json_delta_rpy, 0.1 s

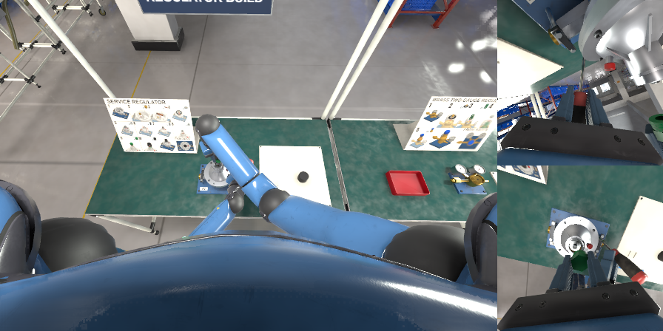R 484 138 242, 7 1 -100, 43 -90 2, 29. L 481 42 151, 88 -8 -46, 34 78 52, 25. Base. Camera 93 2 942, 45 1 -89, 2 -100 0

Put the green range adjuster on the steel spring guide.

{"right": {"position": {"x": 0.0, "y": 3.1, "z": -7.5}, "rotation": {"roll": -0.5, "pitch": 1.0, "yaw": 0.5}, "grip": 0.00}, "left": {"grip": 0.00}}
